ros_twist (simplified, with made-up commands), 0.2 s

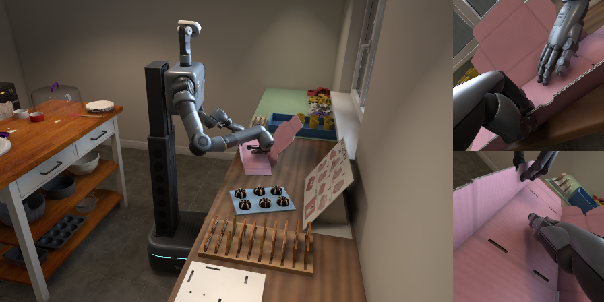R 485 -125 -11, 2 2 -100, -8 100 2, 28, tips 58 103 74, 33 143 96, 6 153 101, -22 144 97. L 363 7 49, 17 1 -99, -98 -11 -17, 0, tips 16 -38 122, 24 -51 124, 6 -52 124, -13 -51 122. Base. Camera 448 -1839 891, -8 90 -44, 99 10 2

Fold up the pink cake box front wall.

right_twist: {linear: {x: 0.000, y: 0.000, z: 0.000}, angular: {x: 0.00, y: 0.00, z: 0.00}}
right_gripper: {position: 0.014}
right_thumb: {thumb_x: 0.000, thumb_y: 0.000, thumb_z: 0.000}
right_index: {index_x: 0.000, index_y: 0.000, index_z: 0.000}
right_middle: {middle_x: 0.000, middle_y: 0.000, middle_z: 0.000}
right_ring: {ring_x: 0.000, ring_y: 0.000, ring_z: 0.000}
left_twist: {linear: {x: 0.019, y: -0.003, z: 0.006}, angular: {x: -0.04, y: 0.57, z: 0.02}}
left_gripper: {position: 0.000}
left_thumb: {thumb_x: 0.000, thumb_y: 0.000, thumb_z: 0.000}
left_index: {index_x: 0.000, index_y: 0.000, index_z: 0.000}
left_middle: {middle_x: 0.000, middle_y: 0.000, middle_z: 0.000}
left_ring: {ring_x: 0.000, ring_y: 0.002, ring_z: -0.005}
cmd_vel: {linear: {x: 0.000, y: 0.000}, angular: {z: 0.00}}
